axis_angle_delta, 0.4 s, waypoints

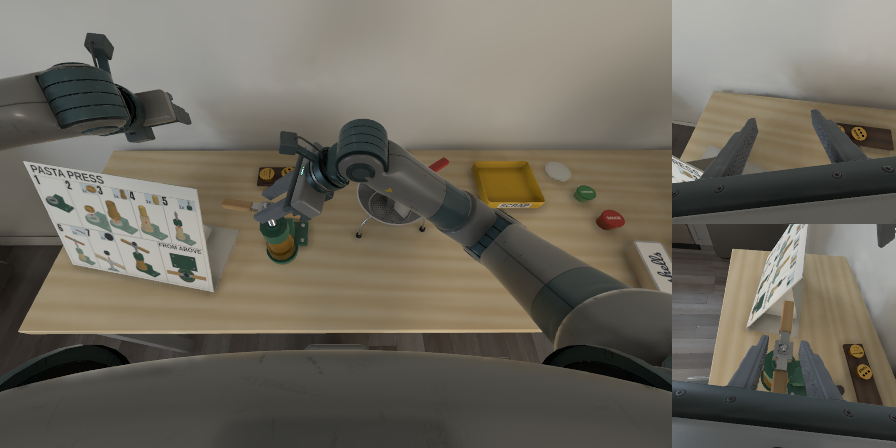R 440 145 270, 11 70 -71, 99 -16 0, 46. L 612 372 333, 68 20 -71, 29 -96 0, 82. Base. Head 0 60. Camera 122 2 750, 50 0 -87, 0 -100 0

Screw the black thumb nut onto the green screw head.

right position: -0.1 -0.5 1.2
left position: 0.1 -1.5 -1.4; rotation: 0.44 0.69 -0.57 4.4; gripper: 6.0
base: 0.0 0.0 0.0
head: 0.1 0.0
